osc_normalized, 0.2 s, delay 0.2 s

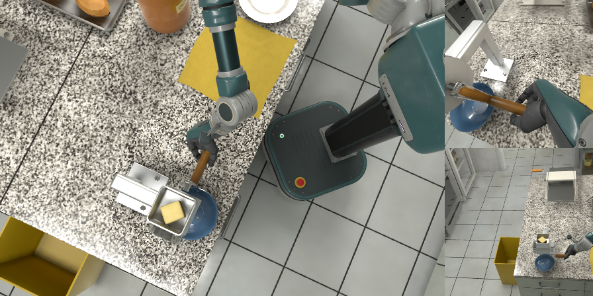R 486 -49 985, 16 65 -74, 65 -64 -42, 11, tips 14 26 124, 16 59 125, 7 45 62, -10 43 56, -22 42 51. Camera 481 68 2055, -5 -12 -99, -94 35 0

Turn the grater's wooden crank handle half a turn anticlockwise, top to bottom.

[-0.032, -0.038, 0.022, 0.000, 0.000, 0.000, 0.06, 0.002, -0.056, 0.000, 0.001, 0.049, 0.003, -0.001, -0.005, 0.029, 0.001, -0.013, 0.031, 0.005, -0.003, 0.017]
